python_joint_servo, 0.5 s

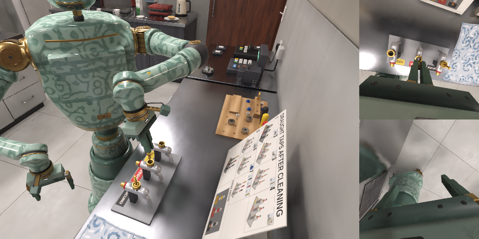R joints 18 46 -45 116 77 -110 84, 327 -250 822, 0 0 -100, 0 -100 0, 110. L joints 100 21 -95 94 122 -114 154, 497 94 1081, 15 15 -98, 70 -72 -1, 7. Torso joints 391. Base. Camera 959 -31 1561, -71 35 -61, 43 90 2
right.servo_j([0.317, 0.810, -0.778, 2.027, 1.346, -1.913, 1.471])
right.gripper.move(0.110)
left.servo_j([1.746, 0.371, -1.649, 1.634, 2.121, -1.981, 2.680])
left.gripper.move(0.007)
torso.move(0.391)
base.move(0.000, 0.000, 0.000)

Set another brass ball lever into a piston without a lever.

right.servo_j([0.318, 0.811, -0.778, 2.028, 1.347, -1.914, 1.472])
left.servo_j([1.673, 0.375, -1.641, 1.637, 2.030, -1.952, 2.672])
left.gripper.move(0.000)
